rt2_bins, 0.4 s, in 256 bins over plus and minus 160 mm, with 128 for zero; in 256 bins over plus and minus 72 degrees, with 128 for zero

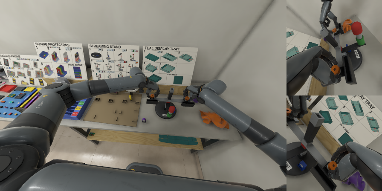R 580 -262 178, 0 -2 -100, 95 30 0, 29, tips 16 24 123, 25 69 124, 6 70 125, -14 43 57. L 575 -11 177, -1 1 -100, -36 93 2, 32, tips 17 -23 124, 26 -71 125, 6 -72 125, -13 -42 58. Head 6 50. Camera 126 8 707, 64 7 -77, 10 -99 0

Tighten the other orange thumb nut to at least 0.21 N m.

0 128 126 128 128 129 200 175 128 128 128 128 129 128 128 128 128 128 127 132 127 127 128 128 127 201 172 128 128 128 128 128 128 128 128 128 128 129 132 128 128
